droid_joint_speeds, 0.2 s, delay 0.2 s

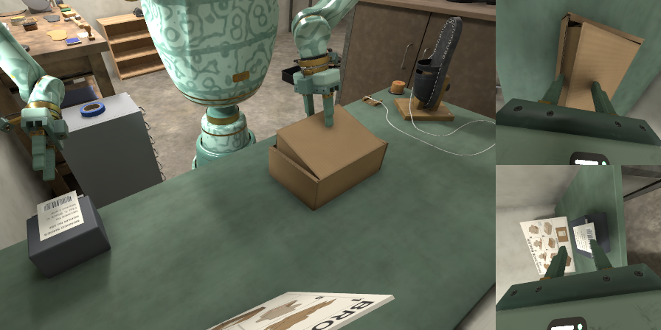R joints 4 109 -88 124 -42 -80 87, 237 -552 135, 84 -26 -48, -50 -2 -86, 44. L joints 108 13 -125 111 89 -69 35, 435 52 128, 28 1 -96, 96 1 28, 51. Torso joints 347. Base. Camera 873 -437 502, -66 41 -63, 55 83 -5

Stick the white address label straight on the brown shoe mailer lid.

[0.01, -0.89, -0.08, -0.96, 0.40, -1.25, 0.97, 0.76, -0.14, 0.03, 0.07, -0.29, 0.54, 0.01, -0.55, 0.11, 0.000, 0.000, 0.000, 0.00]
